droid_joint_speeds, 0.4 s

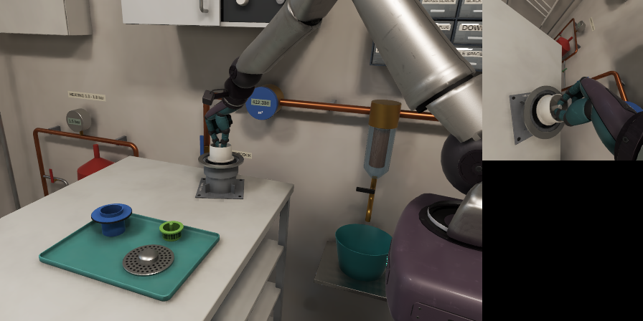R joints 14 43 -12 82 10 19 -15, 649 -247 136, -6 -15 -99, 96 -28 -1, 0, tips 17 35 124, 18 56 126, 6 45 63, -10 43 56, -22 42 51. Torso joints 730. Camera 127 579 452, 45 -82 -35, -87 -49 2

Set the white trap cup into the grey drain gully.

[0.03, 0.17, 0.05, 0.02, 0.01, -0.18, -0.01, 0.99, 0.000, 0.000, 0.000, 0.000, 0.000, 0.000, 0.000, 0.000, 0.000, 0.000, 0.000, 0.000, 0.000, 0.000, 0.000, 0.000]
